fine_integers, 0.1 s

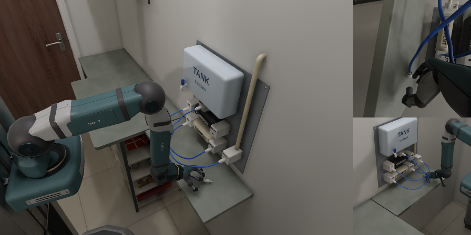R 588 -51 876, 50 -56 -66, 74 67 0, 17, tips 17 25 106, 17 69 108, 6 43 74. Camera 287 -561 1775, 26 71 -65, 94 -34 0
58795,-5121,87634,9499,21306,-4332,1658,1700,2488,10605,1706,6945,10751,618,4346,7435

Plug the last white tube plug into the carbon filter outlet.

60494,-3134,87824,9113,21439,-4159,1663,1686,2415,10642,1680,6955,10756,619,4348,7447
